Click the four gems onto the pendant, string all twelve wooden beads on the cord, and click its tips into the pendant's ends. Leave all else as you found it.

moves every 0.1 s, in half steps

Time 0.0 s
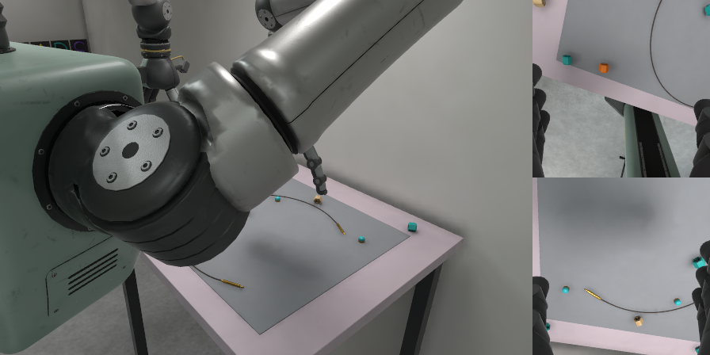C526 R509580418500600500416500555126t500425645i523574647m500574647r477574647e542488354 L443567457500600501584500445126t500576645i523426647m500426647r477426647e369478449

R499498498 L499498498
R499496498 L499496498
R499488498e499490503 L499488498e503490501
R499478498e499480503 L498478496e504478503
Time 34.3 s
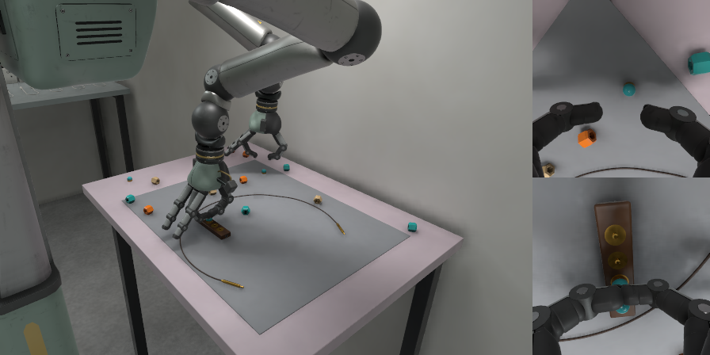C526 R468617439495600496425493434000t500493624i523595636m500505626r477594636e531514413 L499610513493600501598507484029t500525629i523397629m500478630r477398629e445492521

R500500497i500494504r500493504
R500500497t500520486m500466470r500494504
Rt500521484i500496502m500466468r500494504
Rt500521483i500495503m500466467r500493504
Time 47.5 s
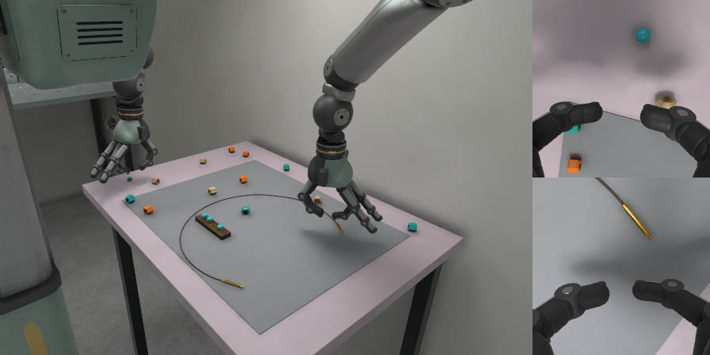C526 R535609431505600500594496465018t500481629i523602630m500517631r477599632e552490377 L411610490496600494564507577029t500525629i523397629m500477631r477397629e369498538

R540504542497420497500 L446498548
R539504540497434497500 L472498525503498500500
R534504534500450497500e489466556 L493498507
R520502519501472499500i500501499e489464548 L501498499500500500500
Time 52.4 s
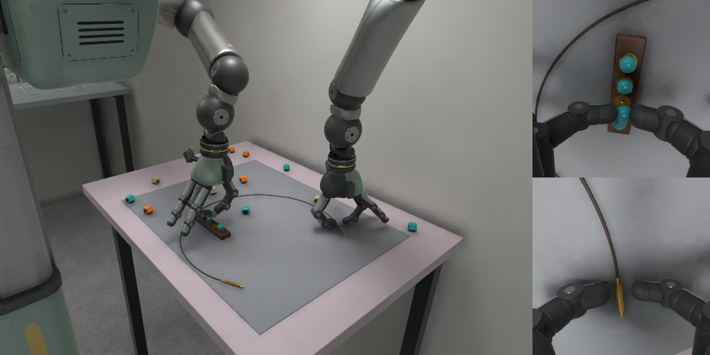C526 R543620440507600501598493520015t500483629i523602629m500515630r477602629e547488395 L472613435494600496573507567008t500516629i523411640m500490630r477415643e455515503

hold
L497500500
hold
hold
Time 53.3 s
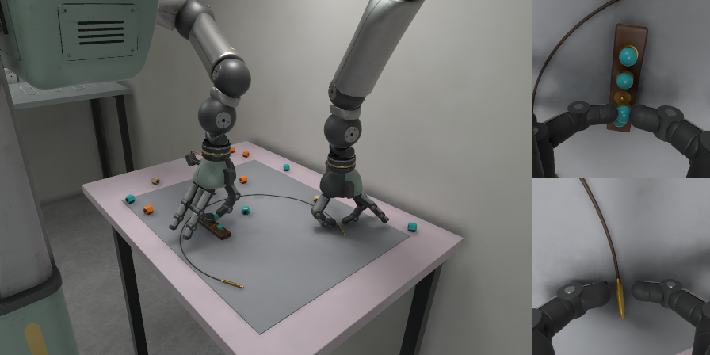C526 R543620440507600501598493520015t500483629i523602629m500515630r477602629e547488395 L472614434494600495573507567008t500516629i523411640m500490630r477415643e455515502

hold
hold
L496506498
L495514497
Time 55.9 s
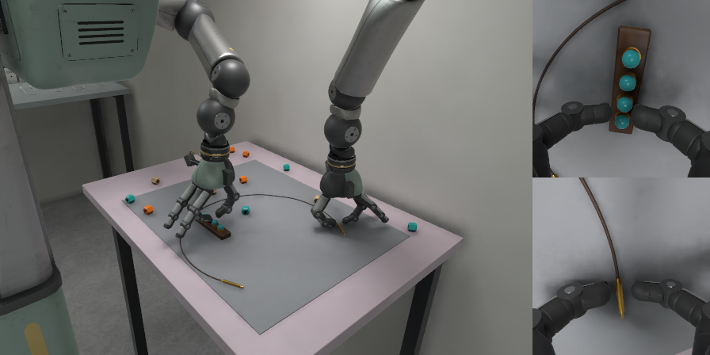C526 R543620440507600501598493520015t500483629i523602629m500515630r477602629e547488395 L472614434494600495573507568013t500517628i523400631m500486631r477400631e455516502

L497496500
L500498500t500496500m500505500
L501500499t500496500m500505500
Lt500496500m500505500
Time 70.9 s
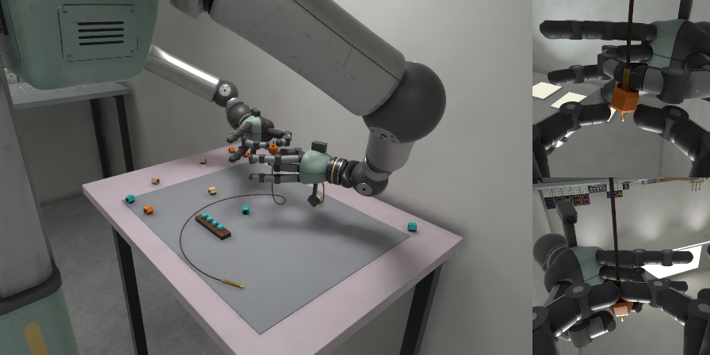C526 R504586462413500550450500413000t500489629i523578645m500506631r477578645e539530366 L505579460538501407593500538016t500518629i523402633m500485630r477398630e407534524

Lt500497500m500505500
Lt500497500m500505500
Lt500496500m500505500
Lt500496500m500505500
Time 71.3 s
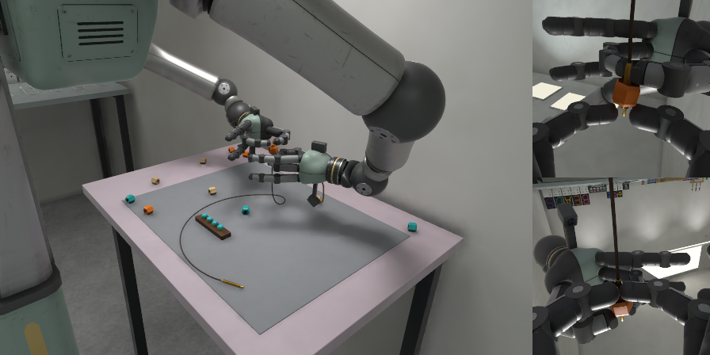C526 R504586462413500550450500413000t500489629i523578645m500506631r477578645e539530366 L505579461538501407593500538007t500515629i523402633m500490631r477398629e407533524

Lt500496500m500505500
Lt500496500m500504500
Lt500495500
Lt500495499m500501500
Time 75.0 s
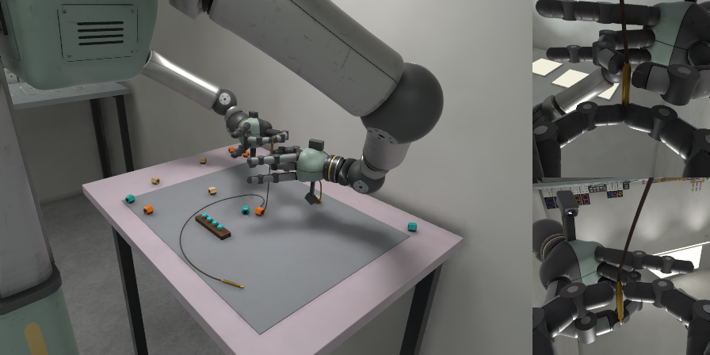C526 R503586463413500550450500413006t500486629i523602629m500509631r477603629e539530367 L504578462537486408593501537000t500511629i523408638m500496630r477411640e408537521

Rt500504500m500495500
R499498499t500505500m500496500
Rt500500499m500499499 L499496496
Rt500501498m500497497r500498502
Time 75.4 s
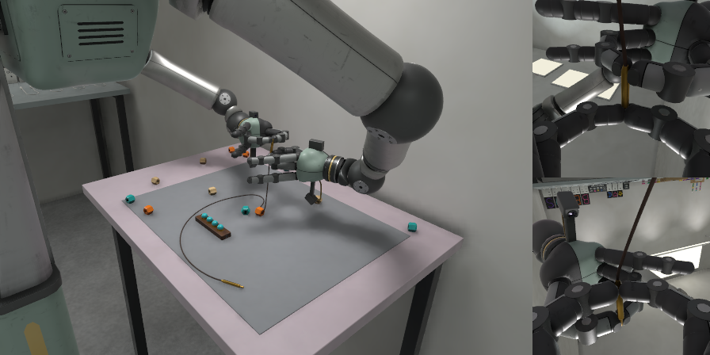C526 R503586463413500550450500413000t500488629i523602629m500506631r477603629e539530367 L504577462537486408593501537000t500511629i523408638m500496630r477411640e408537521

Rt500502497i500497503m500495496r500495504 L499498499
Rt500503498i500494505m500494497r500494505
Rt500504498i500493506m500493497r500494505
Rt500505498i500494505m500492496r500494505
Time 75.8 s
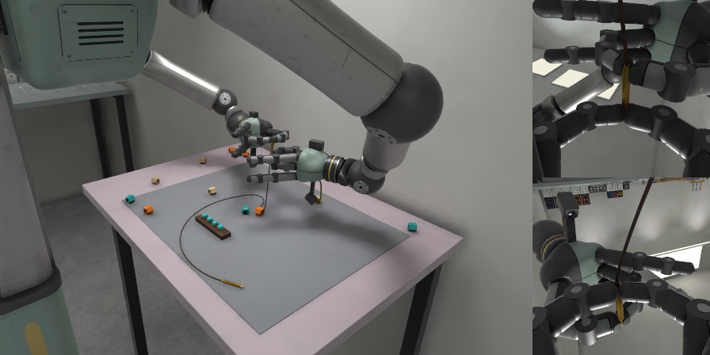C526 R503586463413500550450500413000t500488629i523597634m500505630r477596634e539530367 L504578462537486408593501537000t500511629i523408638m500496630r477411640e408537521

Rt500505497i500494505r500493505
Ri500494504r500493504
Ri500495503r500493504
Ri500496503r500493504
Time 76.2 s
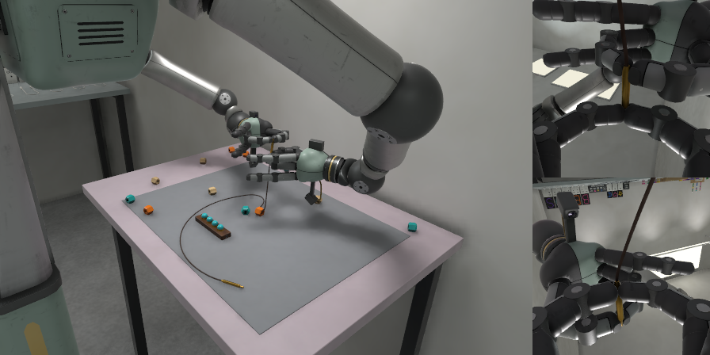C526 R503586463413500550450500413000t500488629i523590639m500505631r477588640e539530367 L504578462537486408593501537000t500511629i523408638m500496630r477411640e408537521

R497496500i500494503r500493504 L499498499t500499499i500499499m500502499r500497498
R497494500i500495503r500493504 L499494499t500499500i500499500m500501500r500499500
R499494499i500498501r500493503 Lt500501500i500499500m500499500
R499496499i500497502
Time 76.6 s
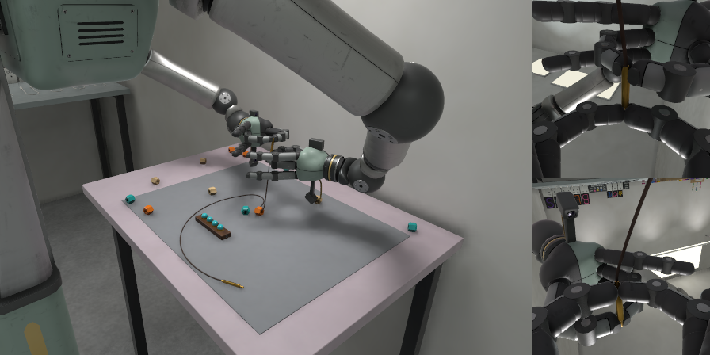C526 R503585463413500550450500413000t500488629i523585642m500505631r477579644e539530367 L504577462537486408593501537000t500511629i523408638m500496630r477411640e408537521

Lt500502500m500498500r500501501
Lt500504500i500496497m500493500r500495496
Ri500500499 Lt500507500i500494496m500490500r500491493
Lt500510500m500488500r500491493
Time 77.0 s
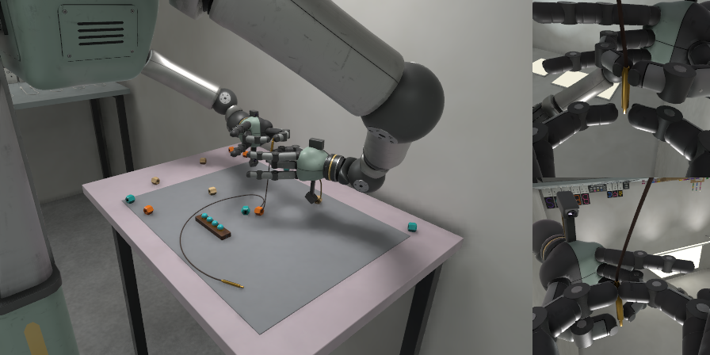C526 R503585463413500550450500413000t500488629i523582644m500505631r477577645e539530367 L504577462537486408593501537010t500516629i523405636m500488630r477405635e408537521

Ri500500499 L496498504t500511500i500495495m500488500r500492493
Ri500496502 L491500514t500511501i500493494m500489500r500495495
L484504530t500507501r500496497
L476506545t500503500
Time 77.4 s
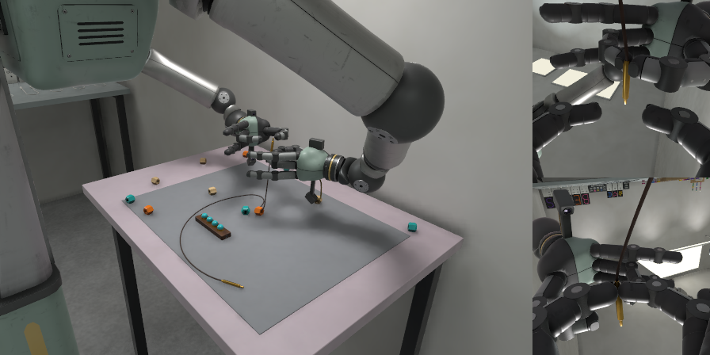C526 R503585463413500550450500413000t500488629i523579645m500505631r477577645e539530367 L502578467537486408593501538033t500527629i523398630m500476630r477398629e407536522

R496498501 L463514555520500495500
R493496504 L443522551556500485500
R490494507 L436524539582504477500t500499500
R488494508 L435524518591512475500
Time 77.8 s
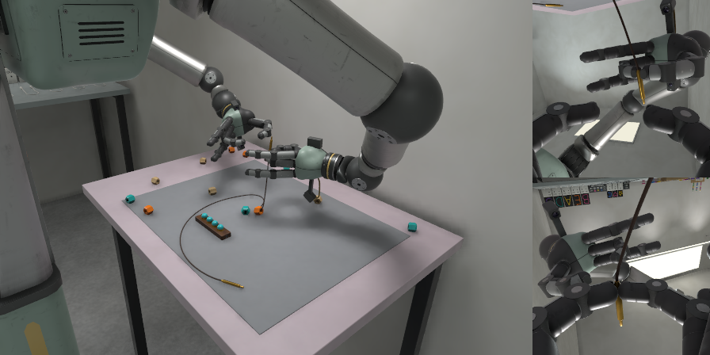C526 R502585465413500550450500413000t500488629i523578645m500505631r477577645e539530367 L491584476536523410592474530034t500527629i523398629m500475630r477398630e398522532

R488494508 L442524504593520478500
R488494508 L448524499590526484500
R491494508 L452524497588534488500
R494496505 L453524496584542492500
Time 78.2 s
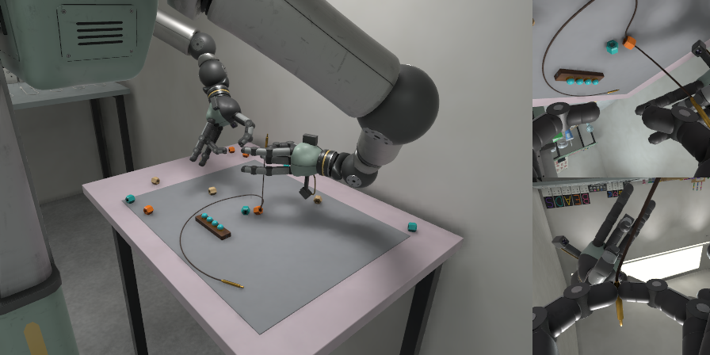C526 R499584467413500550450500413000t500488629i523578645m500505631r477577645e539531368 L479590477525572435588456485033t500526629i523398629m500475630r477398630e394504539

R494496503 L452526495584548497500
L449532494582550504500
R499498499 L452538495577552508500
L459546496570552515500
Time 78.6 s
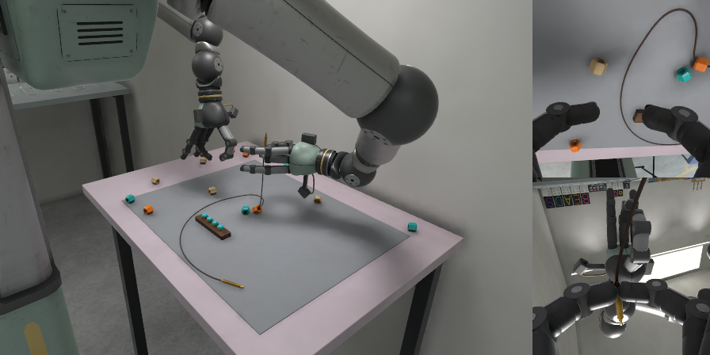C526 R499583467413500550450500413000t500488629i523578645m500505630r477577645e538531368 L468598478506598481572483433033t500526629i523398629m500475630r477398630e411496538

L473552497556544517500
L488556495540532515500
L493544495525518510500
L497520497
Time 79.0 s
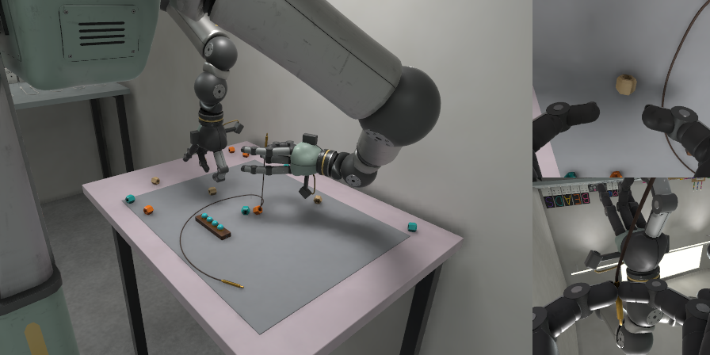C526 R499583467413500550450500413000t500488629i523578645m500505630r477577645e538531368 L466608478495600507557509418033t500526629i523398629m500475630r477398630e435500527

L496504498501502501500
hold
hold
hold
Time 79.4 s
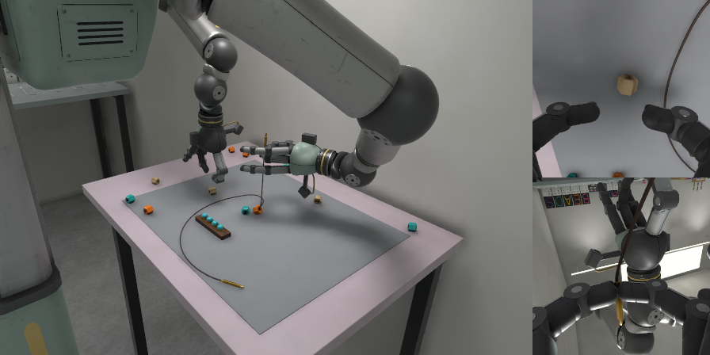C526 R499583467413500550450500413000t500488629i523578645m500505630r477577645e538531368 L466609478495600507557509418033t500526629i523398629m500475630r477398630e436500527

hold
L500540500500506500500t500498500m500502500e508518490
L501574501500514500500t500495500m500505500
L501564501500512500500
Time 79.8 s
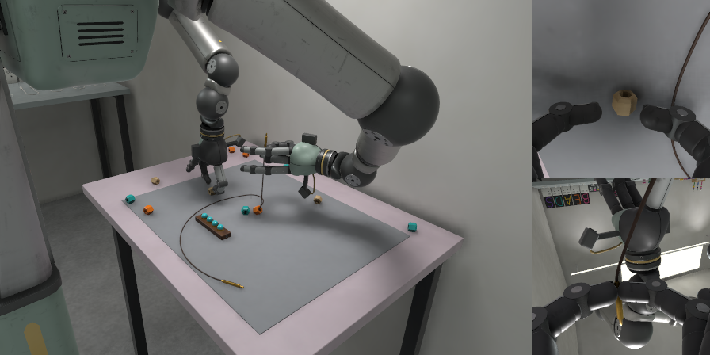C526 R499583467413500550450500413000t500488629i523578645m500505630r477577645e538531368 L466619478495600508551509415028t500523629i523398629m500478630r477398630e437504525

L499536501m500505500
L497514500t500497500m500505500
Lm500505500
Lt500498500
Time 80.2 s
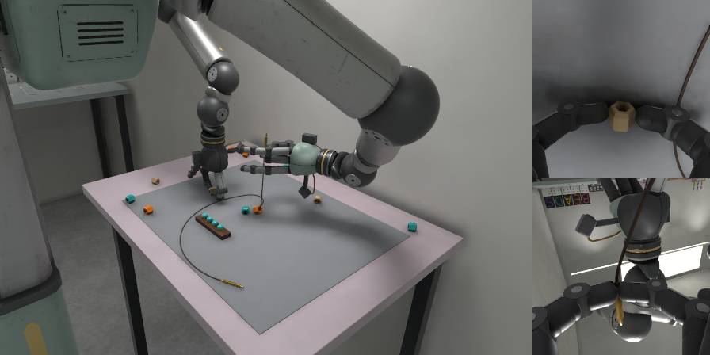C526 R499583467413500550450501413000t500488629i523578645m500505630r477577645e538531368 L466622478495600507551509414020t500520628i523398629m500483631r477398630e437507524

L496502501t500502500m500501499
Lt500499499i500502502m500505498r500501501
Lt500497499i500505504m500508497r500504504
Lt500496499i500506505m500508496r500508506
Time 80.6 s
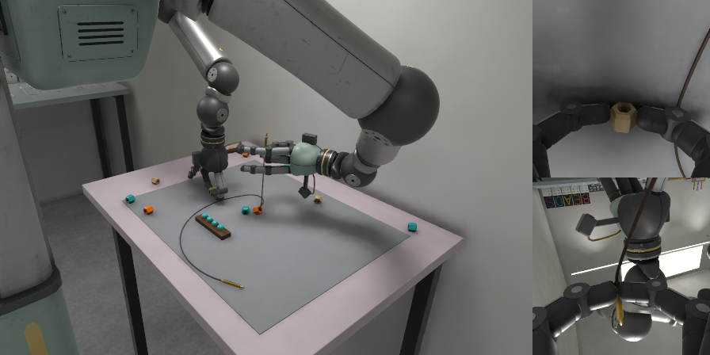C526 R499583467413500550450500413000t500488629i523578645m500505630r477577645e538531368 L466622478495600507551509414018t500520627i523401632m500485630r477400632e437507524

Lt500495499i500506505m500508497r500507506
Li500506505r500506505
L496498501i500506505r500507505
L496484501i500506504r500505504
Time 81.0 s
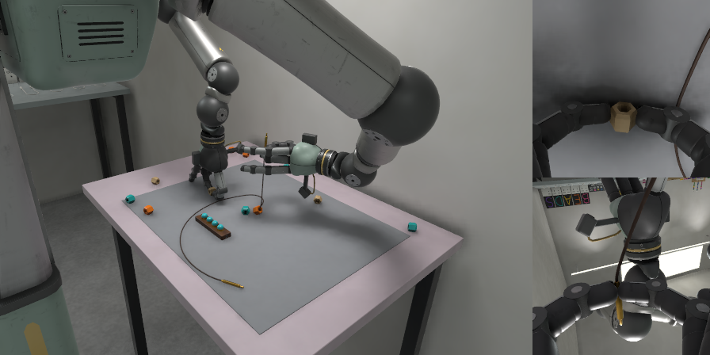C526 R499583467413500550450500413000t500488629i523578645m500505630r477577645e538531368 L466621478495600507551509414017t500520628i523408638m500485630r477409639e437507524

L500464500499496499500
L510430499482482492500i500503502m500508496r500503502
L520406498464466487500i500505503r500502501
L531408502448452484500
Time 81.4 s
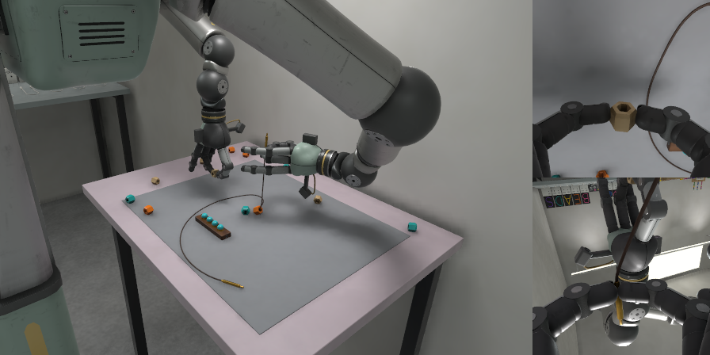C526 R499583467413500550450500413000t500488629i523578645m500505630r477577645e539531368 L470606478502599489565490425017t500520628i523413641m500485630r477412641e427500532

L537424502437446487500r500502501
L540436502430444491500i500502501r500503502
L541442501428446495500
L541444501425450503500i500502501r500503501
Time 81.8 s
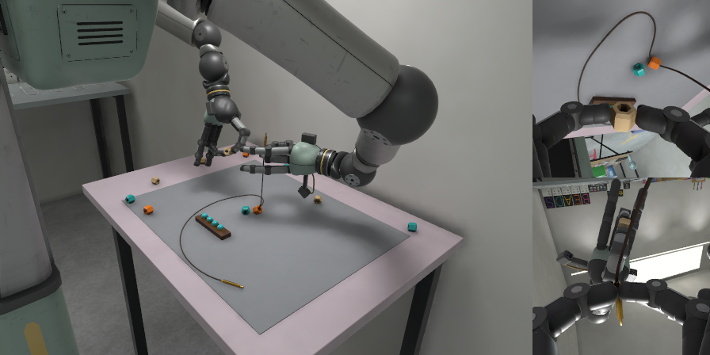C526 R499583467413500550450500413000t500488629i523578645m500505630r477577645e538531368 L479592477520582446586459471017t500520628i523416643m500485630r477415642e401500539

L538448501423456507500i500502501r500501500
L538450501421460514500
L540448499420466518500i500502501r500503501
L543446497417472521500
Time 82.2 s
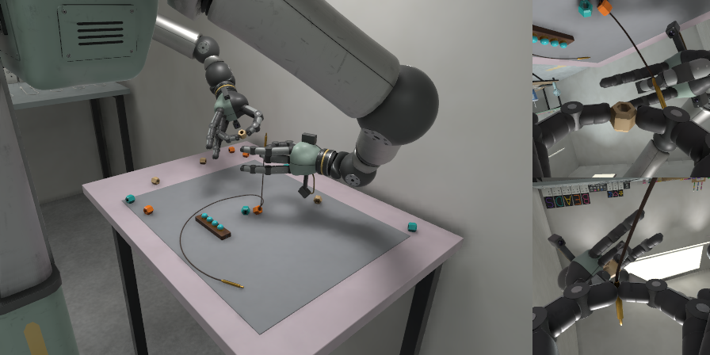C526 R499583467413500550450500413000t500488629i523578645m500505630r477577645e538531368 L488580477533543416593468520017t500520628i523418644m500485630r477418643e394509538

L546446488417478524500i500502501r500504502
L548452467424486523500r500504502
L550462447435494521500
L542478438461498514500
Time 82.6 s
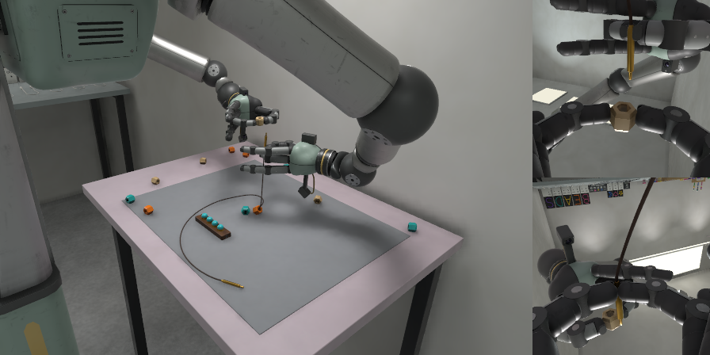C526 R499583467413500550450500413000t500488629i523578645m500505630r477577645e538531368 L499570469537502407593499537017t500520628i523419644m500485630r477422645e398524531

L529492442487498504500
L513496464
L502498487
hold
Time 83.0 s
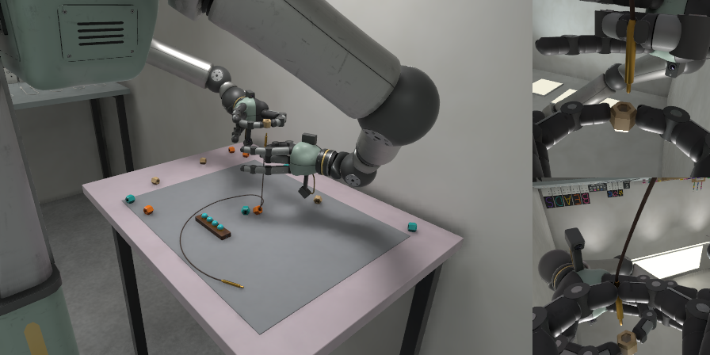C526 R499583467413500550450500413000t500488629i523578645m500505630r477577645e538531368 L502569463538500407593500538017t500520628i523419644m500485630r477422645e401529528

hold
L499500499
hold
L497500497
L497500497
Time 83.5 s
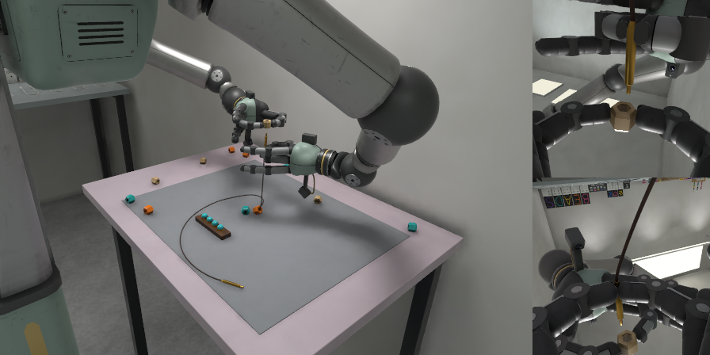C526 R499583467413500550450500413000t500488629i523578645m500505630r477577645e538531368 L502569463538500407593500538017t500520628i523419644m500485630r477422645e401529528

hold
hold
L500508503504500507500
L501518507508500515500
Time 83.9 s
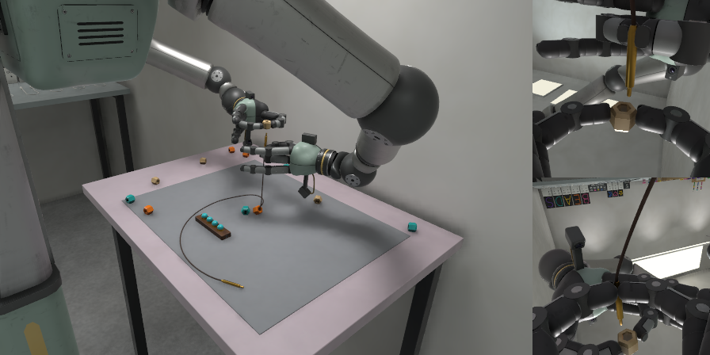C526 R499583467413500550450500413000t500488629i523578645m500505630r477577645e538531368 L502570464538502407593502538017t500520628i523419644m500485630r477422645e401529528

L500524506
L496528501503500503500
L494524500
L497516500
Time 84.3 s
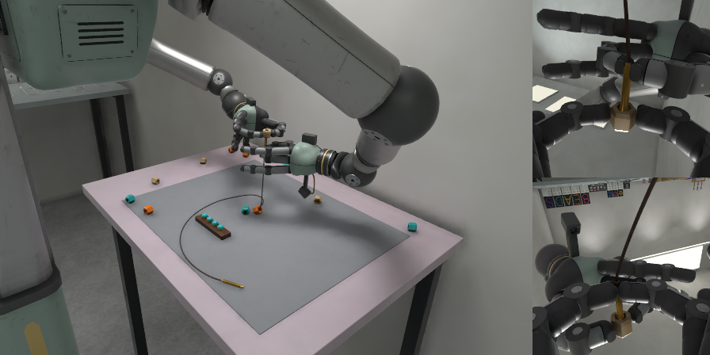C526 R499583467413500550450500413000t500488629i523578645m500505630r477577645e538531368 L501576465537506407592505538017t500520628i523419644m500485630r477422645e403529528

L497508497
hold
hold
hold
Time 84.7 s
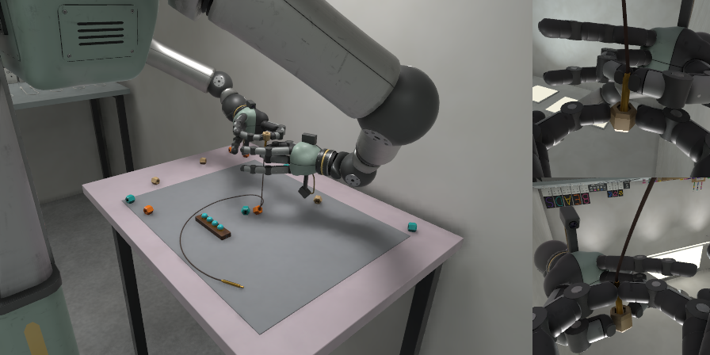C526 R499583467413500550450500413000t500488629i523578645m500505630r477577645e538531368 L501577465537506407592505538017t500520628i523419644m500485630r477422645e403529528

hold
hold
L499496501
hold
hold
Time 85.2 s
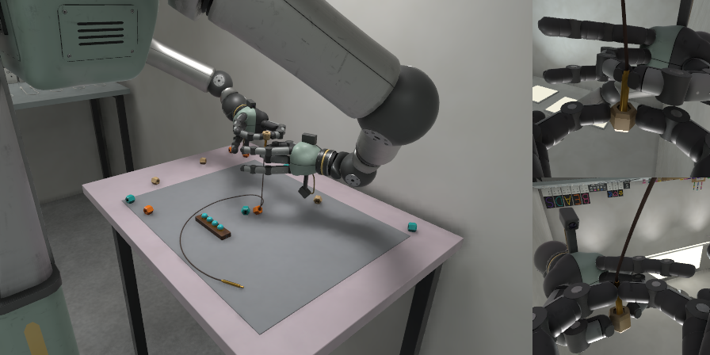C526 R499583467413500550450500413000t500488629i523578645m500505630r477577645e538531368 L501577465537506407592505538017t500520628i523419644m500485630r477422645e403529528

hold
L497500497t500498499m500504498
L497502497t500501500m500501500
L499502499m500499500
Lt500501500
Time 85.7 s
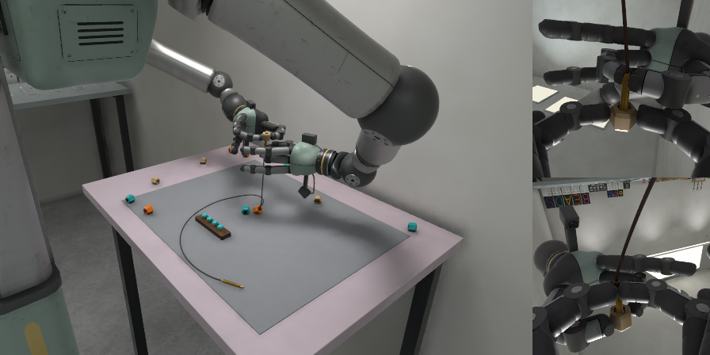C526 R499583467413500550450500413000t500488629i523578645m500505630r477577645e538531368 L501577465537506407592505538019t500521628i523419644m500484631r477422645e403529528

Lt500501500m500499500
Lt500501500m500499500
Lt500503500m500498500
Lt500502500
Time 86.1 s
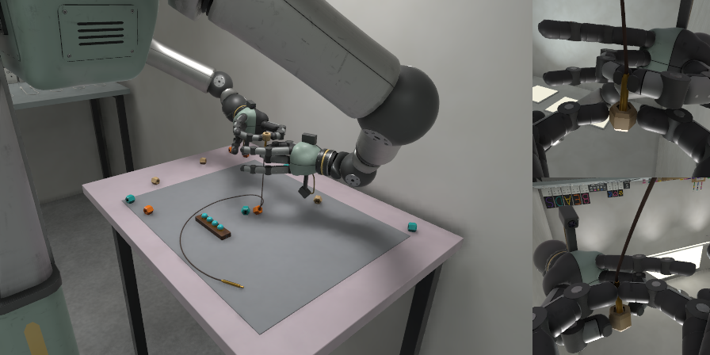C526 R499583467413500550450500413000t500488629i523578645m500505630r477577645e538531368 L501577465537506407592505538022t500522628i523419644m500482631r477422645e403529528

Lt500501500i500495497m500498499r500494497
Lt500499501i500488492m500498500r500486492
L497498500t500497501i500479485m500502500r500476484
L496494504t500494501m500505500
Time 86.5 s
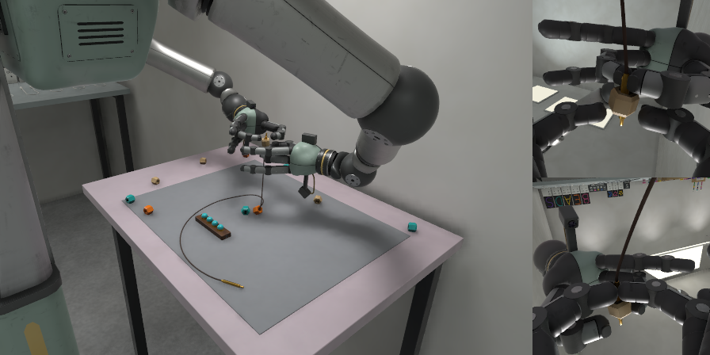C526 R499583467413500550450500413000t500488629i523578645m500505630r477577645e538531368 L501577465537506407592505538024t500522629i523408637m500481631r477409638e403529528

L493488507501500501500
L494490505t500496500m500505500
Lt500497500m500505500
Rt500506496i500499500m500494497 Lt500497500m500505500
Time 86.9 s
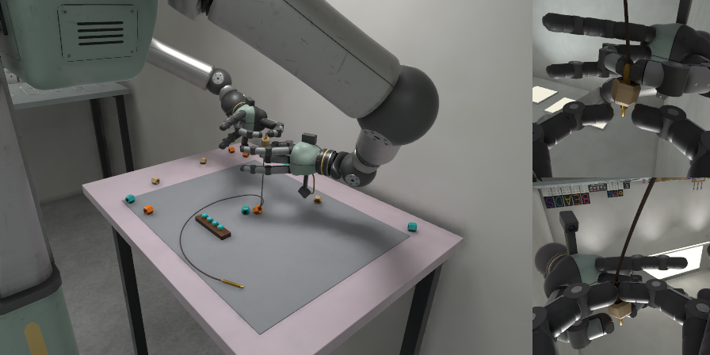C526 R499583467413500550450500413000t500488629i523578645m500505630r477577645e538531368 L501576466537507408592505538012t500517629i523398629m500487631r477398629e402528529

Lt500496500m500505500
Lt500496500m500505500
Lt500496499m500505500
Lt500495499m500505500
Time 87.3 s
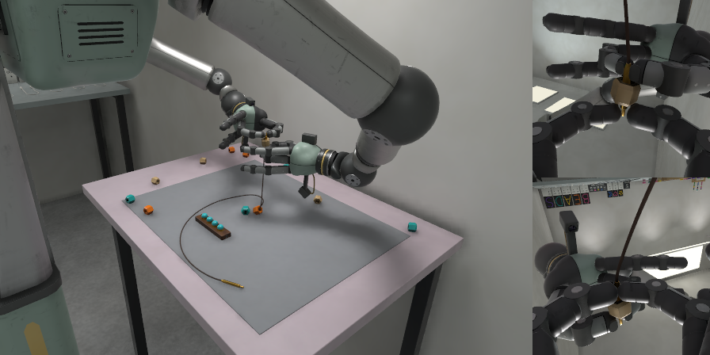C526 R499583467413500550450500413000t500488629i523577645m500505630r477577645e538531368 L501576466537507408592505538003t500513629i523398629m500493631r477398629e402528529

Lm500503500
Lt500496500m500501500
Lt500499499i500500501m500503498r500500501
Rt500505497m500495497 Lt500498498i500503503m500507496r500504503
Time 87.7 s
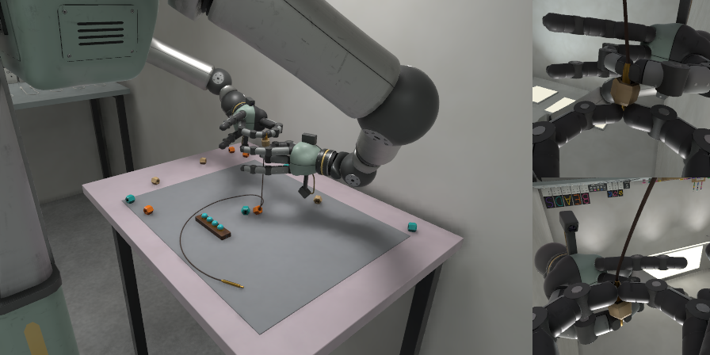C526 R499583467413500550450500413000t500488629i523577645m500505630r477577645e538531368 L501576466537507408592505538000t500511630i523397629m500494631r477397629e402528529

R499496499t500502499m500498499 L497496497t500496497i500506505m500510494r500506505
R499494499t500499500m500501500 L499494499t500496497i500506505m500509494r500509507
Lt500495496i500506505m500509494r500506504
Rt500498500m500501500 Li500506505r500503502
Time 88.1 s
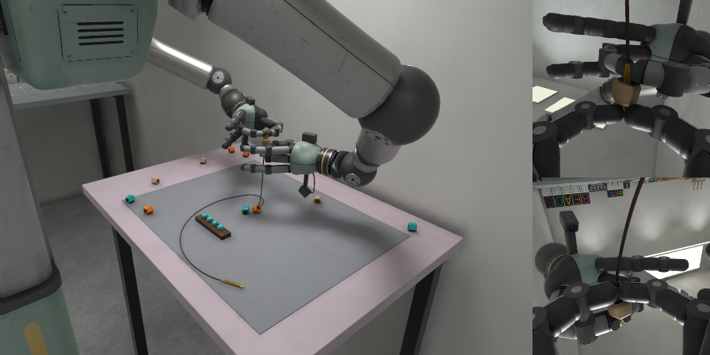C526 R499583467413500550450500413000t500488629i523577645m500505630r477577645e539531367 L501576466537507408592505538000t500511629i523404634m500495631r477410639e402528529

Rm500502500 Lt500495497i500507505
Rt500497500i500503499m500504500r500503499 Li500507505r500499499
Rt500494500i500509495m500509500r500509496
Rt500491500i500514492m500511500r500516491 Li500505503
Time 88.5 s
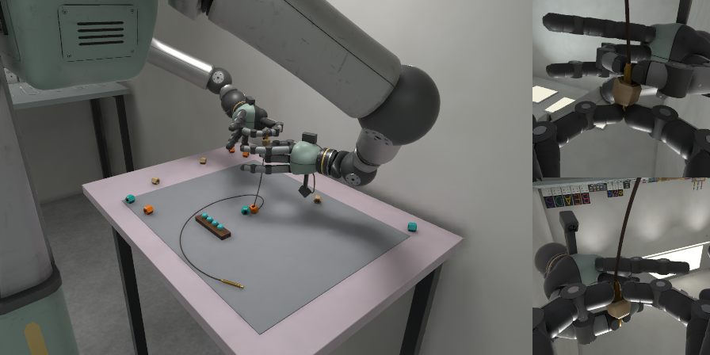C526 R499583467413500550450500413008t500484629i523580644m500510630r477581644e539531367 L501576466537507408592505538000t500512629i523411640m500495631r477415642e402528529

Rt500491500i500514492m500511500r500516490
Rt500495500i500512492r500514490
Rt500498500i500510493 Li500502501
Ri500509493r500506495 Li500503501
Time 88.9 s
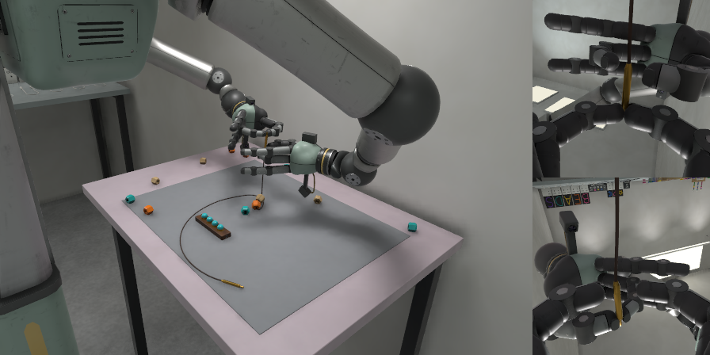C526 R499583467413500550450500413025t500477629i523596634m500520630r477598632e539531367 L501576466537507408592505538000t500512629i523415642m500495631r477416643e402528529

Rr500504497
Li500503501
Li500504502
R497496500t500503500m500499500 L496498498500500497500
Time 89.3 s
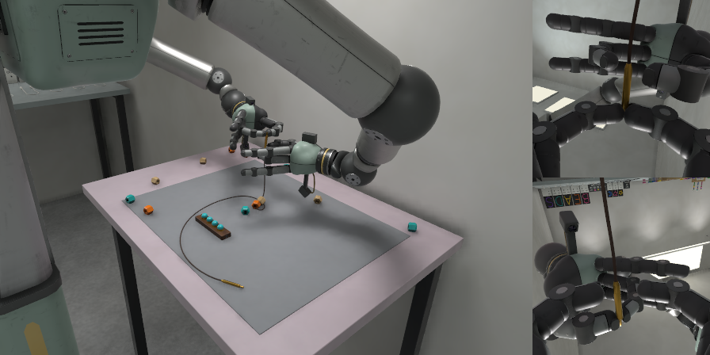C526 R499583467413500550450500413026t500477629i523602630m500520630r477602629e539531367 L501576466537507408592505538000t500512629i523419644m500495631r477416643e402528529

R497494503t500506500m500495500 L496496501493500493500
R497492505 L494496503489500488500
Rm500495500 L496496501492500491500
Rt500503500m500495500
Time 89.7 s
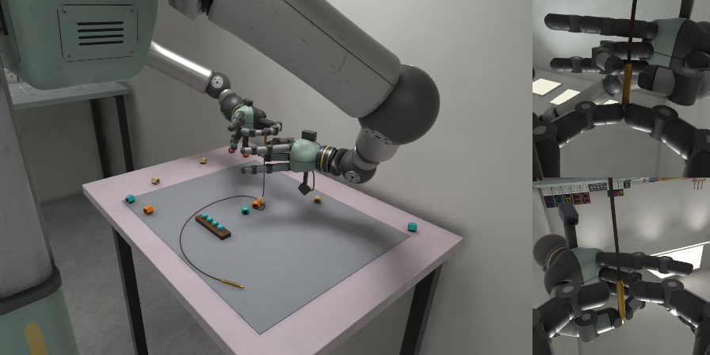C526 R499582468413500550450500413016t500482629i523602630m500516630r477602629e539531368 L500575467538500407593502538000t500512629i523421645m500495631r477416643e402530528

Rt500503500m500495500
Rt500503499m500495500
Rt500504499m500495500
Rt500504500m500495500
